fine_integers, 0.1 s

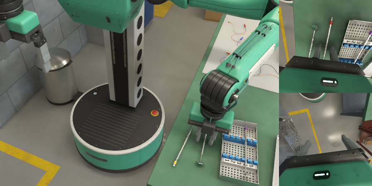R 598 115 285, 0 0 -100, 0 100 0, 110. L 437 545 14, -1 0 -100, -7 100 0, 28. Camera 952 557 674, -65 -28 -70, -40 92 0
59828,11475,28473,0,-31405,32,11000,43700,54512,1390,1118,-31284,-71,2771

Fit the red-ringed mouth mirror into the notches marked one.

59855,11504,28448,0,-31409,20,11000,43732,54538,1357,1127,-31290,-68,2770
